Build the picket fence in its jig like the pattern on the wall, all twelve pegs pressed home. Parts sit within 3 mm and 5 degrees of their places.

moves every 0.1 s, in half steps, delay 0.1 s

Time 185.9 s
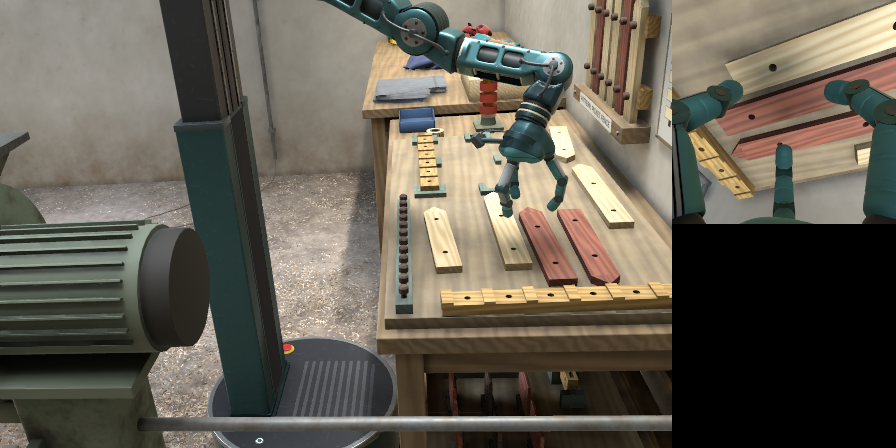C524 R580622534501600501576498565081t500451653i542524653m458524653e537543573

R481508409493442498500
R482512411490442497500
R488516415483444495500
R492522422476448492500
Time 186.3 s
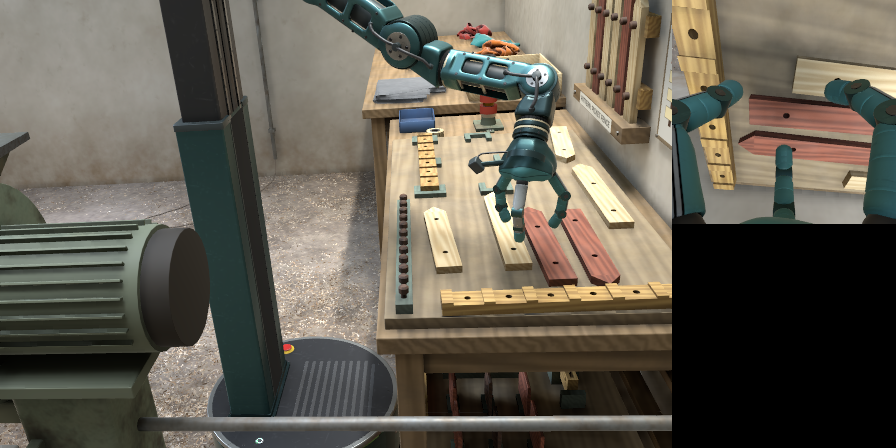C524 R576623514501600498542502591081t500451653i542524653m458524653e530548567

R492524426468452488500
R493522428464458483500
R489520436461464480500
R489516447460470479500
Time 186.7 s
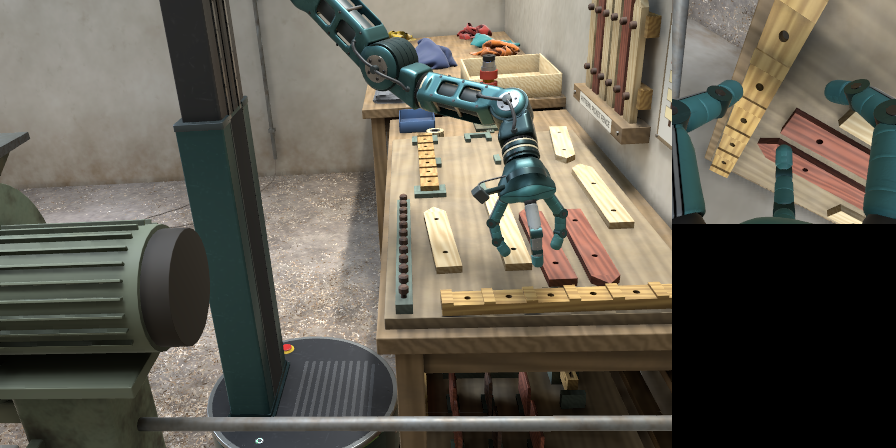C524 R574628497512597479508520598081t500451653i542524653m458524653e520558567

R489514466470476481500
R491510482480482486500
R495506493488492492500
hold
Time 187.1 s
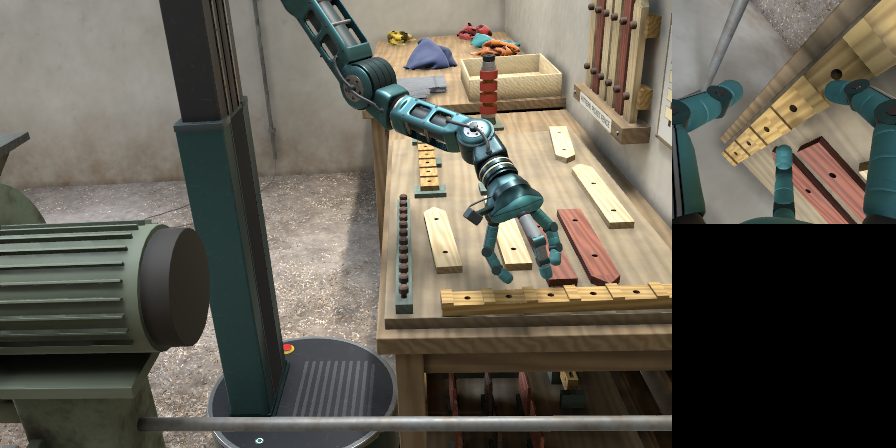C524 R572630488529588462494541591081t500451653i542524653m458524653e510566570

hold
hold
R498514501
R497528499
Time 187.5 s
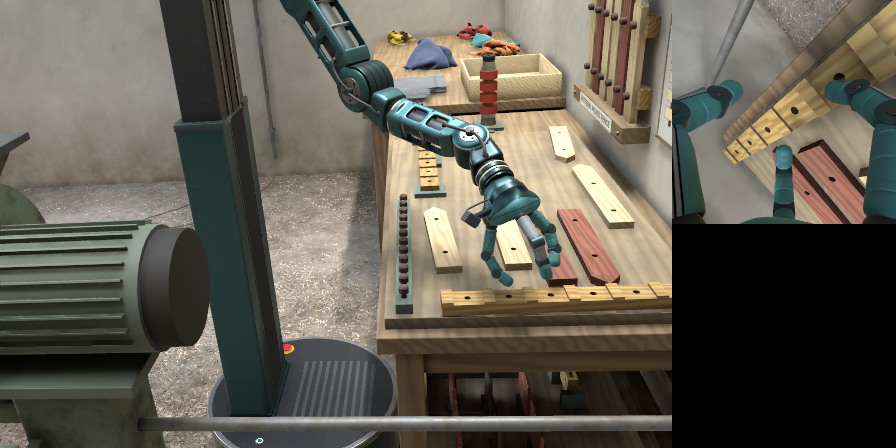C524 R572631487530587460494543590081t500451653i542524653m458524653e509567570

R497530499
R500524500
R500514500
R499508503
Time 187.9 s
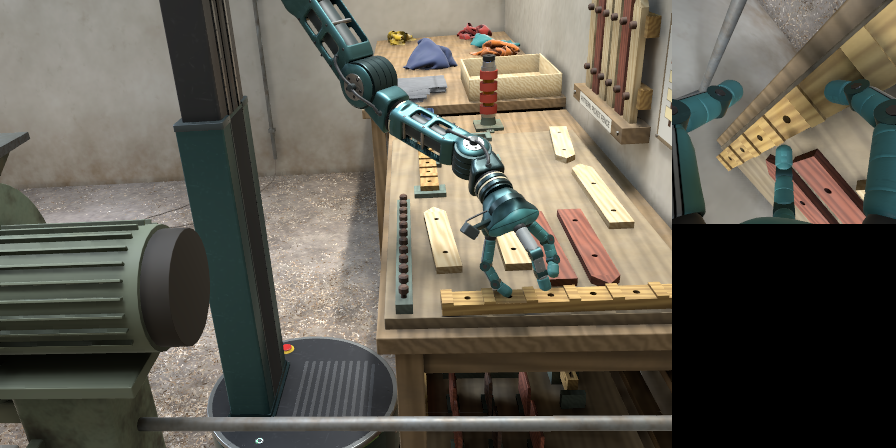C524 R572636487530587460494543590081t500451653i542524652m458524653e511564568

R493506505
R484506508499502498500i504502501
R467504514499504498500i505503501
R453504522502506499500i507504501
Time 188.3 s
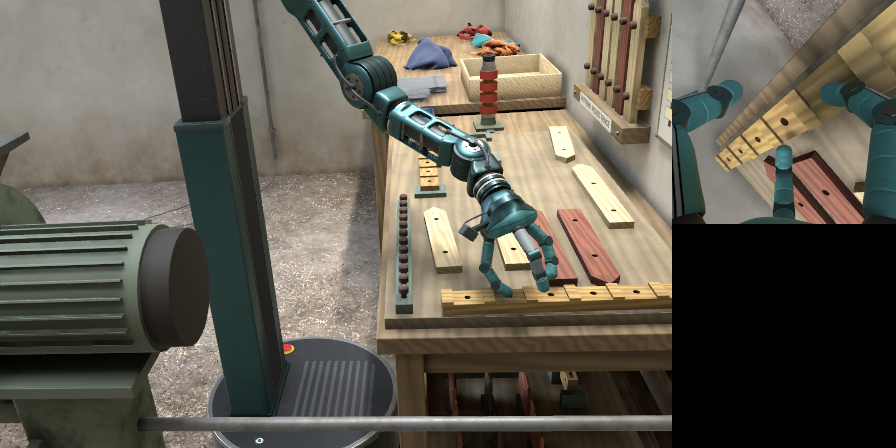C524 R571637488531586460494544590078t500451653i538522652m458524653e510566569

R453504524503506501500i509505501
R464504518501504502500i510506501
R478506510i511507501
Ri512507501
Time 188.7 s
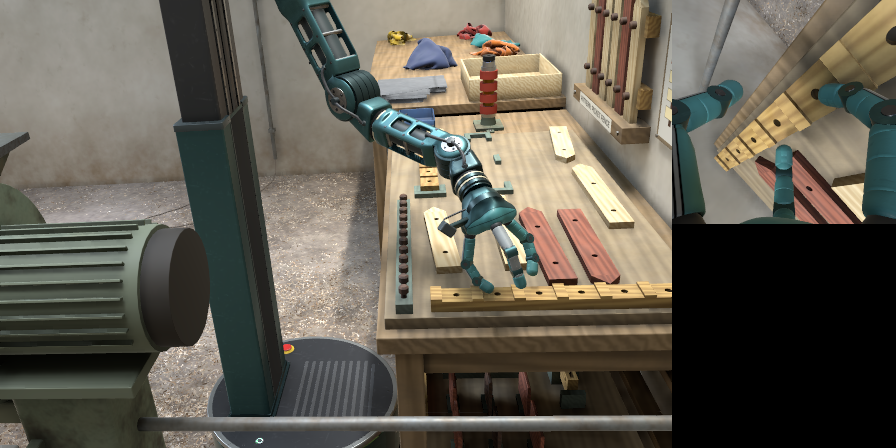C524 R563636491530586459498543590078t500451653i538522652m458524653e502573576

Ri512507501
R497508503i513507501
hold
Ri514508501
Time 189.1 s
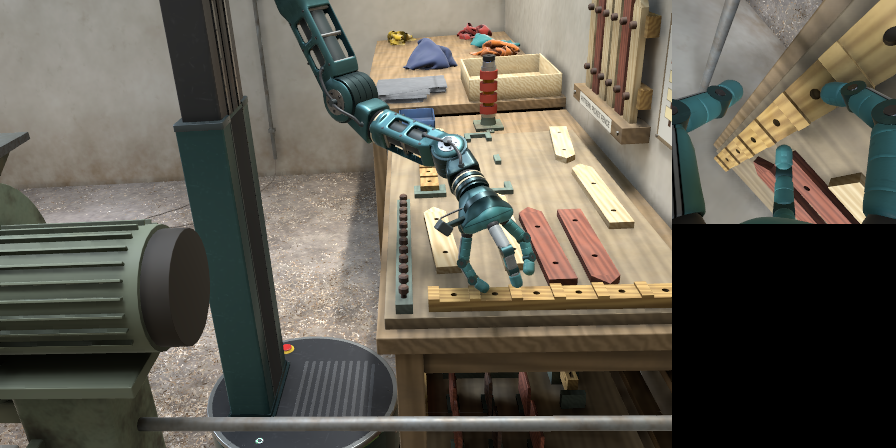C524 R562636492529586459498544590079t500451653i539523652m458524653e502574576

Ri514508500
Ri514508500
R497506503i514508500
R495492504
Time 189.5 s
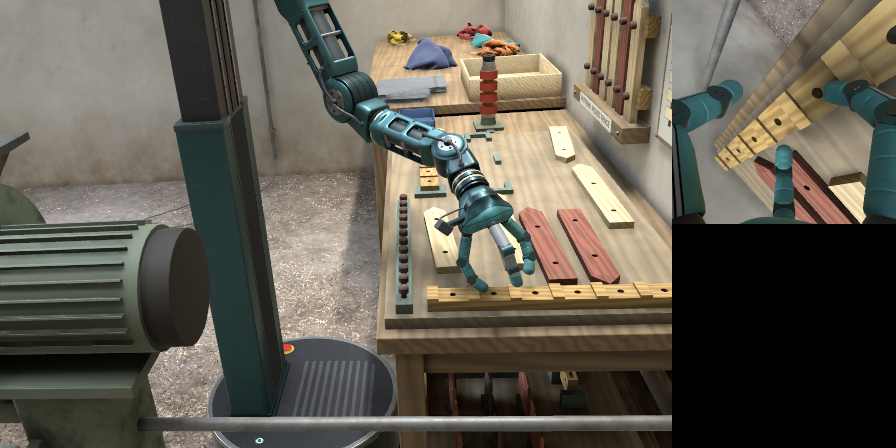C524 R562636492529586459497544590080t500451653i541524652m458524653e502574576

R494478502
R496464501i509505500
R502446499504502500500t500503500i497498500m502499500
R515426499514504508500i490495500
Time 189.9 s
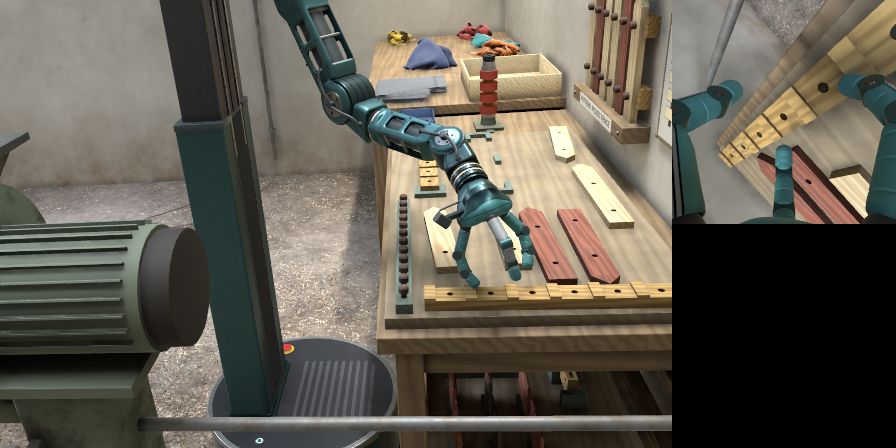C524 R562631492529587459498543590090t500451653i553531652m458524653e500575578

R529408498525506514500i490494500m502499500
R539394496533508520500t500502499i498499500m502499499
R544384497538508522500t500511498i489494499m514492497
R544378497539508524500t500500499i497498500m501500500
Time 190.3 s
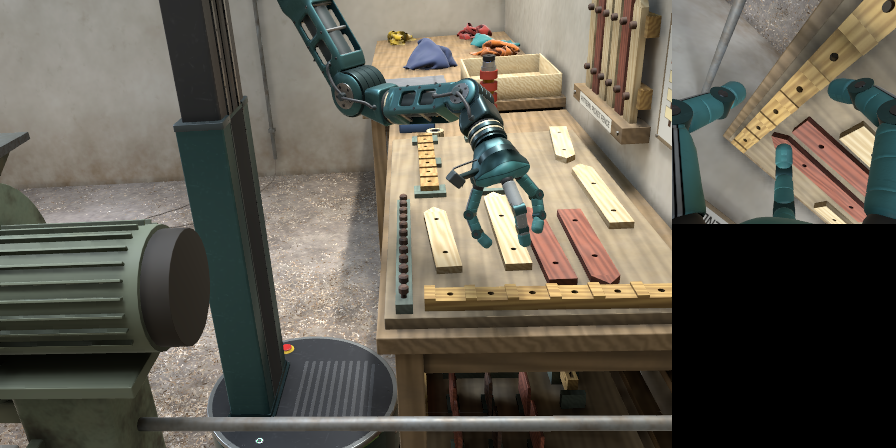C524 R566613492519594472499528596079t500454653i545526652m460523652e508568571

R542376499536510521500t500497501i496498500
R540376500528512517500
R539380501519510512500
R537384501508510505500
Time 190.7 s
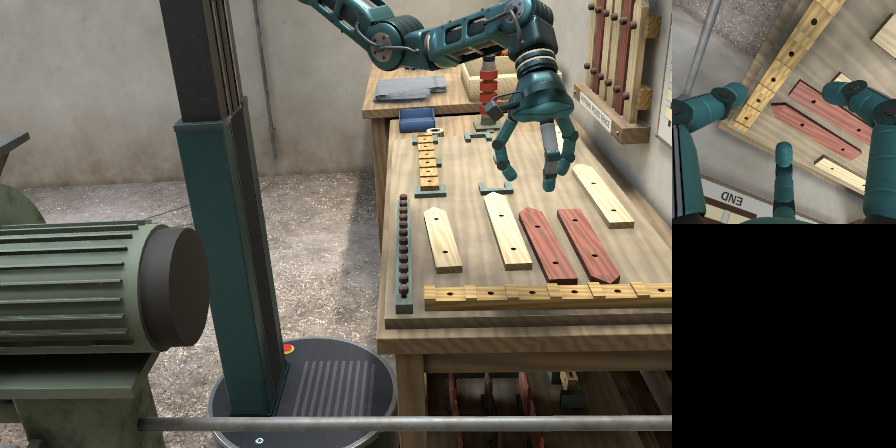C524 R575587492503600496503503600074t500454653i540523652m462522652e527542556

R533398503503508501500
R524422502500506500500
R516448498
R508476499500502500500
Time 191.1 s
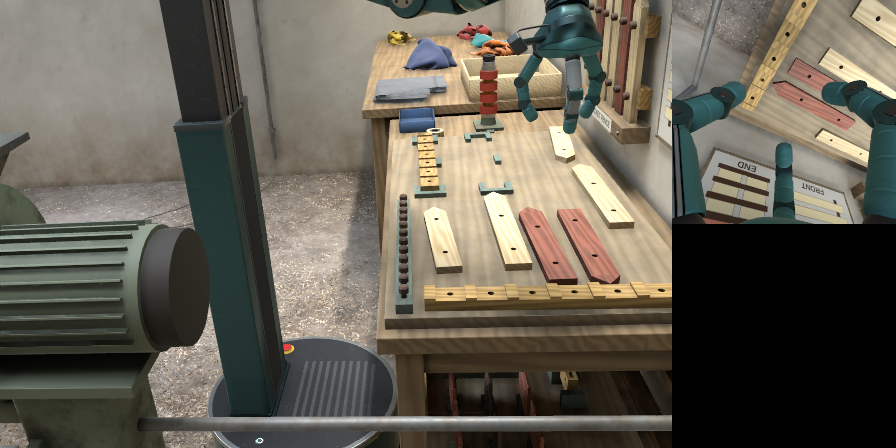C524 R582565493500600500509500600075t500454653i540523652m461523652e535521553

hold
hold
hold
R500502500
R500506500e499510503
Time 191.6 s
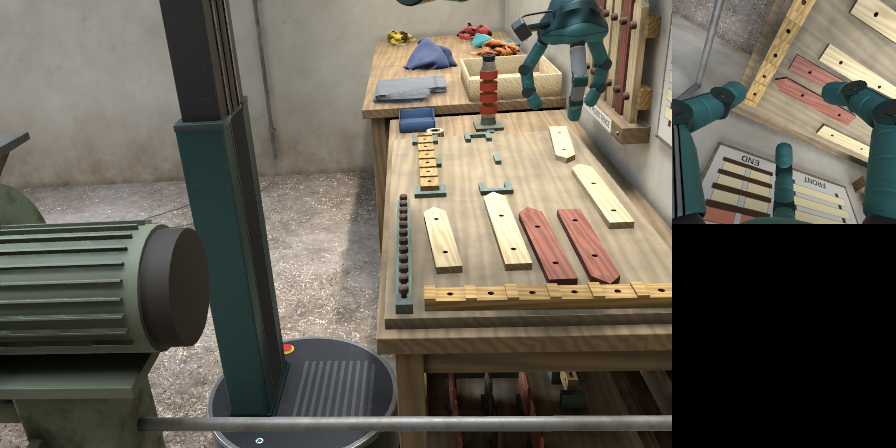C524 R583562493500600500510499599075t500454653i540523652m461523652e536517552

R498516501e500520500
R500524500e499526503
R500532500e500532500
R500540500e500540500
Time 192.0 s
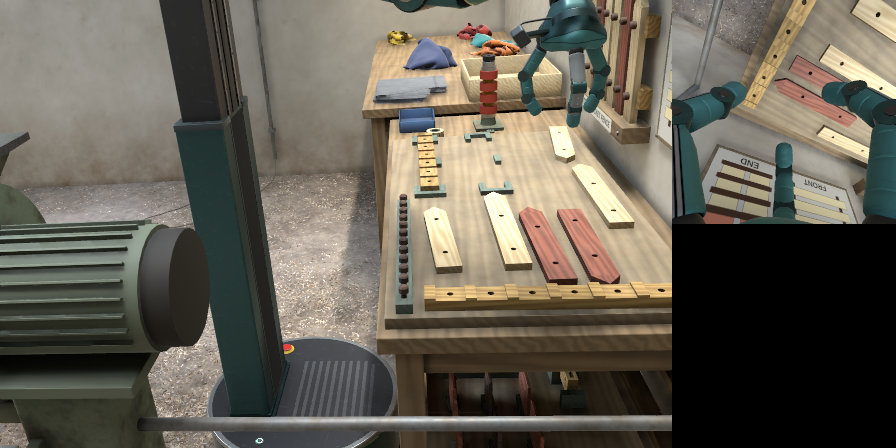C524 R583566493501600500510500599075t500454653i540523652m461523652e535521552

R500546500e501546502
R500552500e501550502
R500556500e499552503
R500554500e501550502
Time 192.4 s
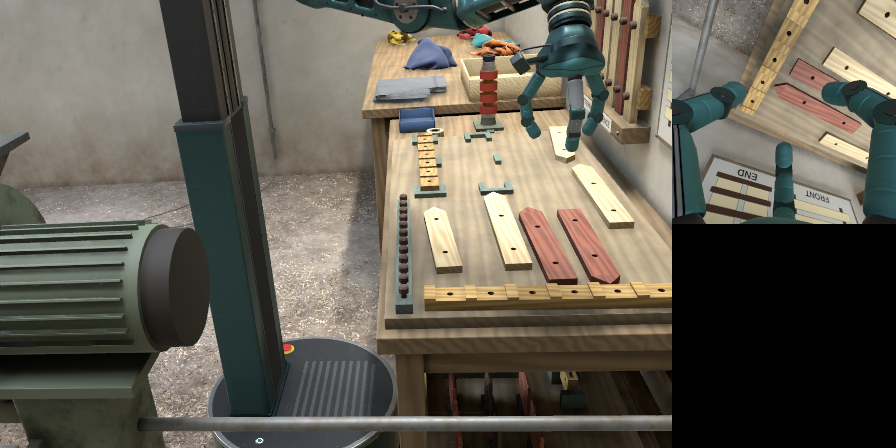C524 R583576493500600500510500599075t500454653i540523652m461523652e535530552

R500546500e501546502
R500540500e500544500
R500544500e501546502
R500546500e501546502
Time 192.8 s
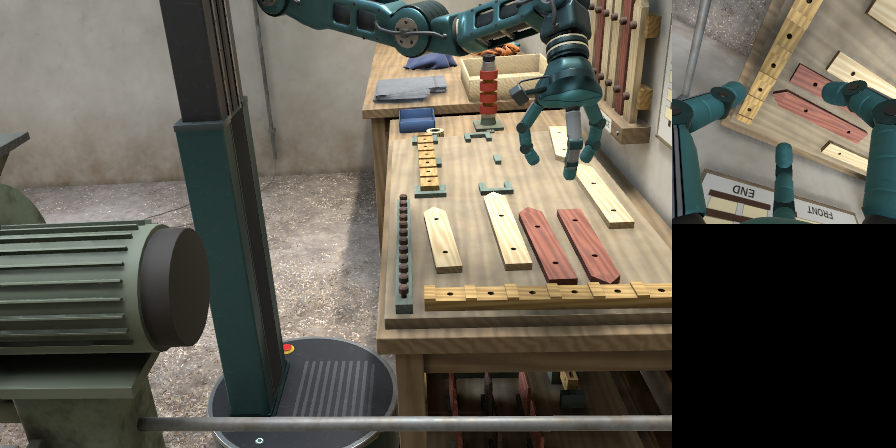C524 R583586493500600500510500599075t500454653i540523652m461523652e535541552

R500546500e501546502
R500544500e501546502
R500542500e501544502
R500542500e501544502
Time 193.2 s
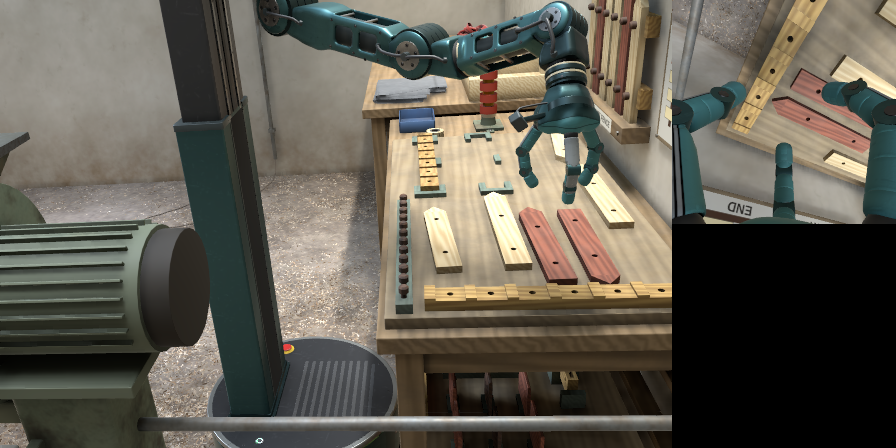C524 R583596493500600500510500599075t500454653i540523652m461523652e535551552

R500544500e501546502
R500548500e501548502
R500548500e501548502
R500544500e501546502
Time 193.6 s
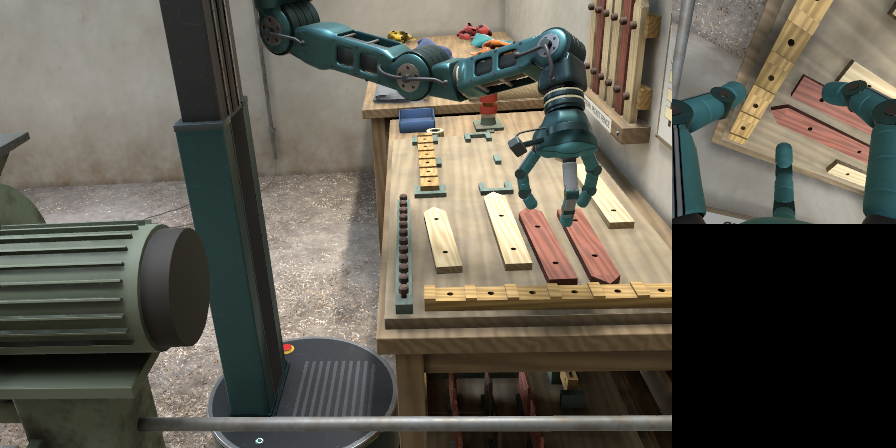C524 R583606493500600500510500600075t500454653i540523652m461523652e535560552

R500544500e501546502
R500544500e501546502
R500544500e501546502
R500544500e501546502
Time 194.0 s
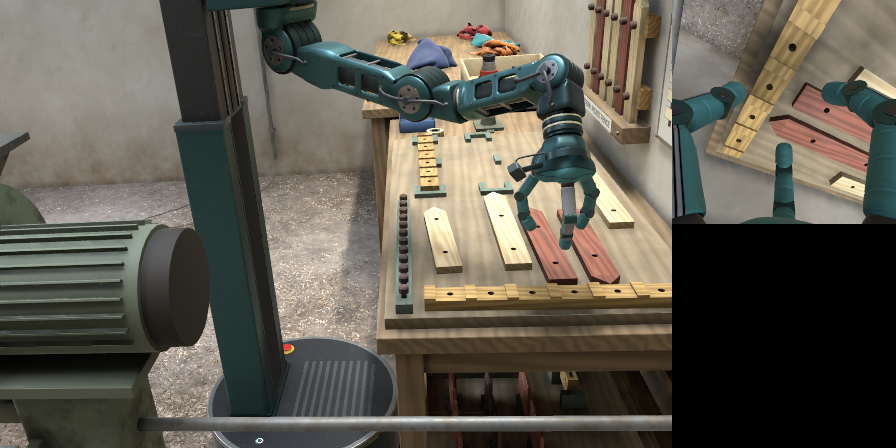C524 R583616493500600500510500599075t500454653i540523652m461523652e535570552

R500546500e501546502
R501546502e501546502
R501542502e501544502
R500534500e500540500
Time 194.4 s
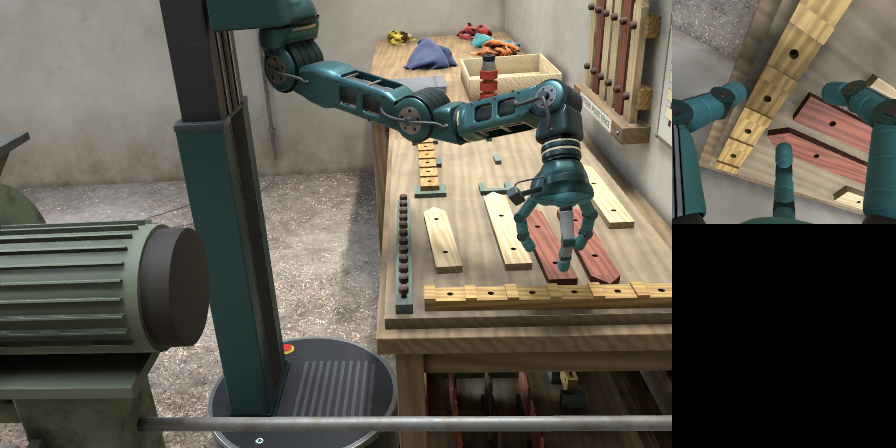C524 R583626493500600500510500599075t500454653i540523652m461523652e535580552

R500526500e500532500
R500518500e501520502
hold
hold
